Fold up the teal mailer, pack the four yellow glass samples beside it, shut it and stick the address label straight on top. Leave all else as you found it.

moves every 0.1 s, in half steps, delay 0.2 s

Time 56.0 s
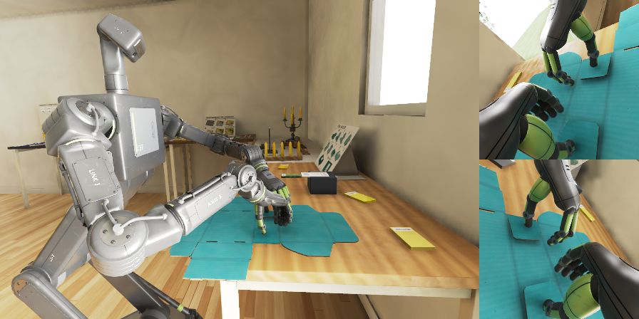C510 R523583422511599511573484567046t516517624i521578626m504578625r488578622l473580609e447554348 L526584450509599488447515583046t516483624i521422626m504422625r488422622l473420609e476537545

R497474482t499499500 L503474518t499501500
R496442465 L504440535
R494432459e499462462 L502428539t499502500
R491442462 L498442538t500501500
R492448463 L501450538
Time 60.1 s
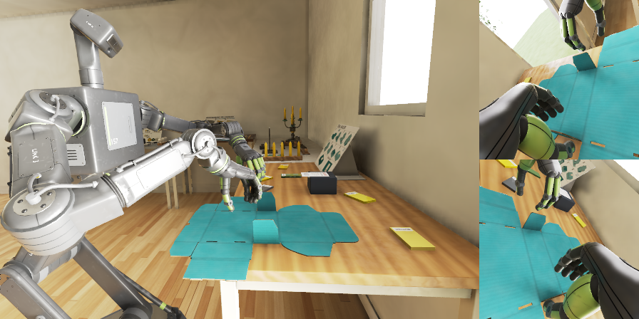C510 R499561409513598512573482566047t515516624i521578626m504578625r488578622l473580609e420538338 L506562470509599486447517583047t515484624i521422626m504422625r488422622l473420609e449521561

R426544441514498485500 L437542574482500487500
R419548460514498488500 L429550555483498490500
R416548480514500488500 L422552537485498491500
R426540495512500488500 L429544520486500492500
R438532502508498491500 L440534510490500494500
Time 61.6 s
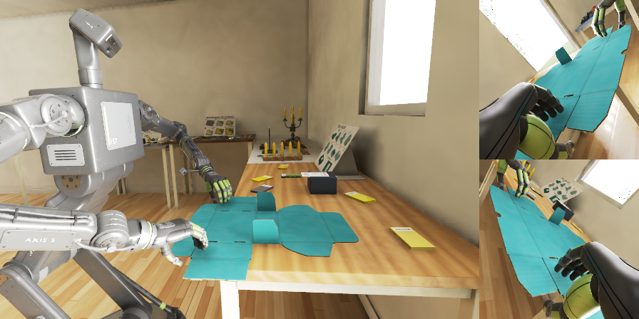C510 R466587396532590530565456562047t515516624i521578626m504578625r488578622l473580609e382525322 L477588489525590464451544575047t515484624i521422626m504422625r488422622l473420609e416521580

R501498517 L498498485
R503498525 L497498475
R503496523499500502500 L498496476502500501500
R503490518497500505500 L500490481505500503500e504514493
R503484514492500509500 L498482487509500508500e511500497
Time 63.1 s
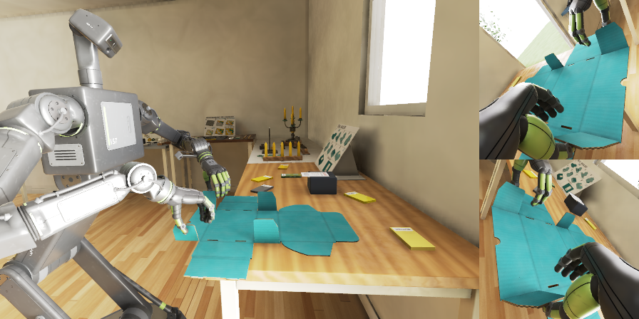C510 R469573413515598515571479567047t515516625i521578626m504578625r488578622l473580609e394547335 L475574471512598482446522581047t515484624i521422626m504422625r488422622l473420609e426535570

R506504552494500506500t501502499 L494504448507500504500
R504514547 L494514452
R501524540 L494524459
R500530528t500501500 L494532471500500500500
R498532515 L495534485
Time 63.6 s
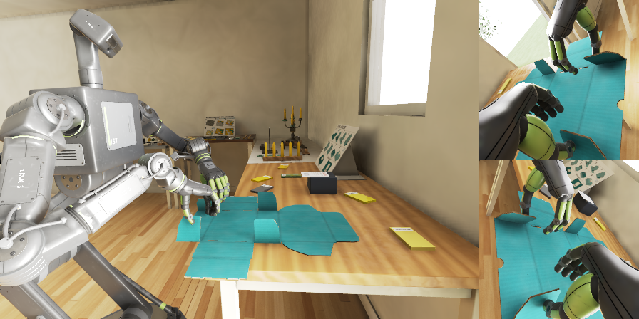C510 R470576427511599511572484568046t516517624i521578626m504578625r488578622l473580609e404557347 L474577458509599487446516582047t516483624i521422626m504422625r488422622l473420609e434547556

R500530504 L498530496
R498526499t499500500 L500524504
R498518496 L500516504t499500500
R499510497t499499500 L499512502
Lt499501500
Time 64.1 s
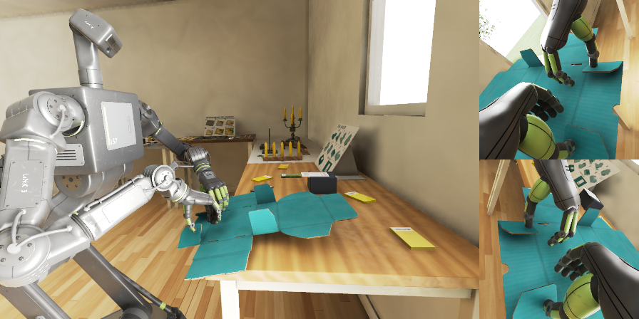C510 R470584428511599511572484568046t515517624i521578626m504578625r488578622l473580609e402559349 L474585457509599487446516582046t516483624i521422626m504422625r488422622l473420609e432550555

R498494496 L500492504t499501500
R496462479 L502460520
R496434465 L503434534t499501500
R496434460 L502434539t499501500
R495446462 L502446539
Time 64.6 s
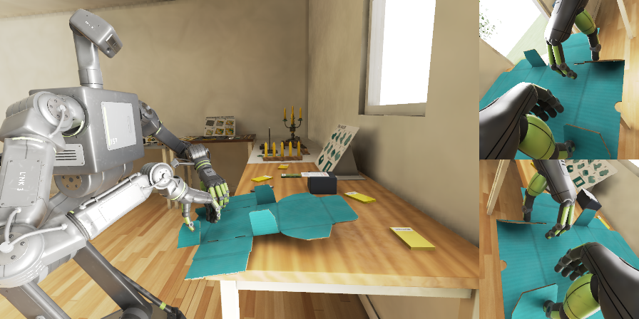C510 R470577424511599511572484568047t515516624i521578626m504578625r488578622l473580609e402555345 L474578461509599487446516582047t515484624i521422626m504422625r488422622l473420609e433545559

R495450462 L503450537
R495456466 L501456533
R498474480 L500474519
hold
hold
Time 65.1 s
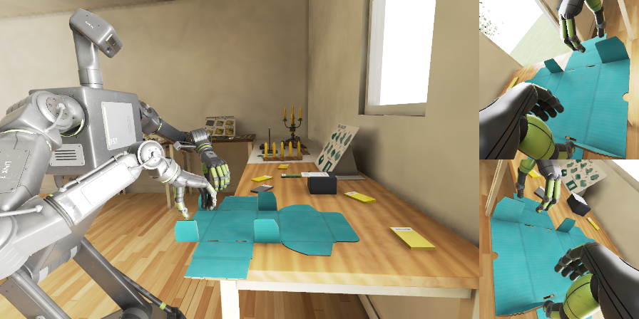C510 R469565415512599511572484568047t515516624i521578626m504578625r488578622l473580609e402546337 L475566470509599487446516582047t515484624i521422626m504422625r488422622l473420609e432535567

hold
hold
R497500493 L499498506
R492506463505496499500 L504502540495502497500
R490512428511492497500 L508508575491506495500
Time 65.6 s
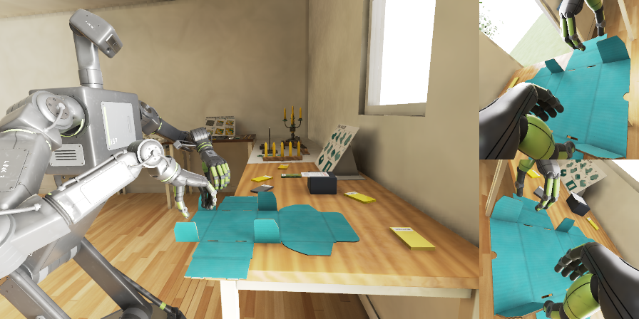C510 R469565414511599511572484568047t515516624i521578626m504578625r488578622l473580609e402546336 L475566470509599487446516582047t515484624i521422626m504422625r488422622l473420609e432534567

R488512416510494492500 L506510590488506493500
R488512416508500486500 L508510591488504493500
R489512426507500488500 L511508579490502494500
R492510437507498492500 L509508566491502495500
R496510441508498495500e473436483 L509510562491502495500
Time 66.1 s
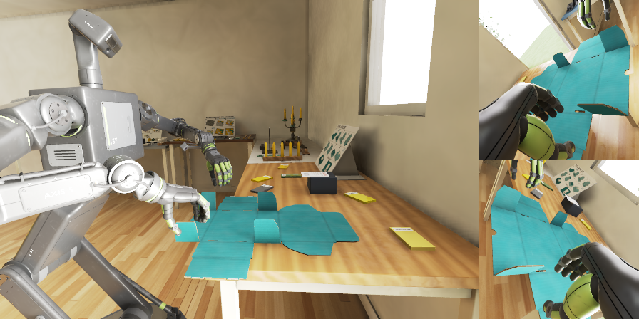C510 R466568394519596520567473569047t515516624i521578626m504578625r488578622l473580609e382523322 L478569492514596477450527582047t515484624i521422626m504422625r488422622l473420609e415512582

R502512447508498495500e472480497 L513512557491502495500
R502516450507496492500e469520509 L516516554493504496500
R505520449507496492500e463552519 L519520549491504495500e490506501
R522536455510496492500e480582530 L532538536488506493500e493556496
R537554469511496490500 L544560524488506493500e499600483
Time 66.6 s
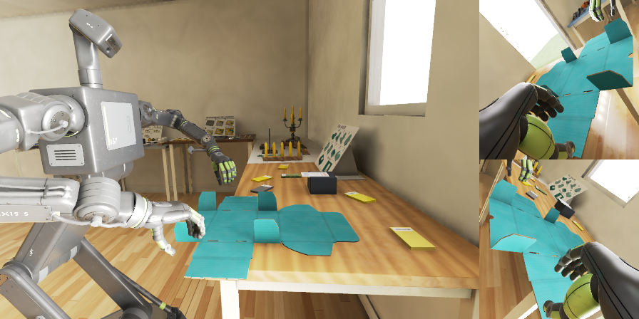C510 R467572378525593526564464568047t515516624i521578626m504578625r488578622l473580609e373520322 L482573508518593469454536581047t515484624i521422626m504422625r488422622l473420609e410505584

R532564489511496490500 L534568509488502493500e498602476
R514564504510498492500 L514566497488500493500e491582476
R503540507506500494500 L501542494
R498512503
R498500499498500499500
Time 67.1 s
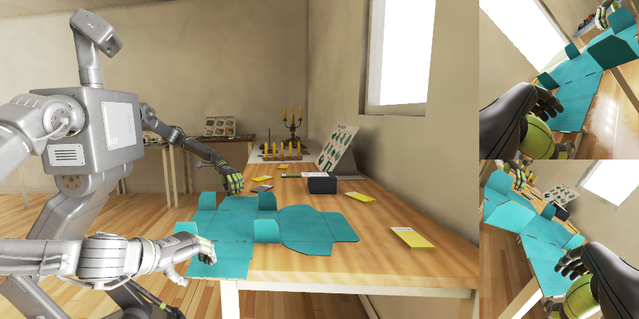C510 R473587375531588536559453566047t515516624i521578626m504578625r488578622l473580609e373542332 L489589510522588459458547578047t515484624i521422626m504422625r488422622l473420609e409527579

L498498499500500500500
hold
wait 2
R501498498 L500500500
L502500501
R501498498
